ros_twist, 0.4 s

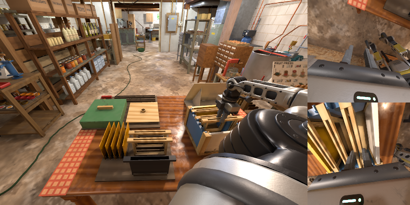R 153 -643 215, -1 0 -100, -77 64 1, 21. L 410 190 329, 0 0 -100, -63 -77 0, 34. Base. Head -46 36. Camera 101 -63 646, 57 -58 -58, -72 -70 0

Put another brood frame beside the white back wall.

right_twist: {linear: {x: 0.001, y: 0.000, z: -0.071}, angular: {x: 0.00, y: 0.00, z: 0.00}}
right_gripper: {position: 0.000}
left_twist: {linear: {x: 0.000, y: 0.000, z: 0.000}, angular: {x: 0.00, y: 0.00, z: 0.00}}
left_gripper: {position: 0.034}
cmd_vel: {linear: {x: 0.000, y: 0.000}, angular: {z: 0.000}}
head: {pan: 0.00, tilt: 0.00}
